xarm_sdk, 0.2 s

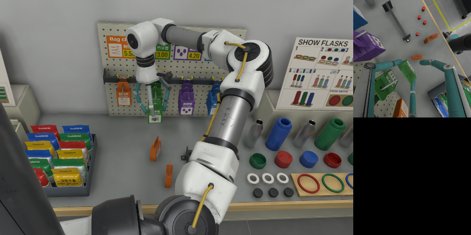R 547 -245 216, -16 -14 -98, -34 94 -8, 58, tips 0 -37 199, 27 16 200, -31 20 200. Base. Camera -147 -108 925, 66 -21 -72, -22 -97 9
arm.set_servo_cartesian([547.3, -245.4, 216.0, -175.5, -11.7, -160.8])
arm.set_gripper_position(280)
arm.move_thumb(0.0, -37.2, 199.2)
arm.move_index(27.3, 15.6, 199.9)
arm.move_middle(-30.6, 20.5, 200.1)
base.move(0.0, 0.0, 0.0)

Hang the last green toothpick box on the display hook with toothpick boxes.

arm.set_servo_cartesian([553.7, -248.0, 216.7, -175.6, -11.7, -161.3])
arm.set_gripper_position(209)
arm.move_thumb(0.0, -32.5, 198.5)
arm.move_index(27.1, 15.4, 199.8)
arm.move_middle(-26.0, 14.5, 199.1)
base.move(-0.1, 0.1, 0.0)
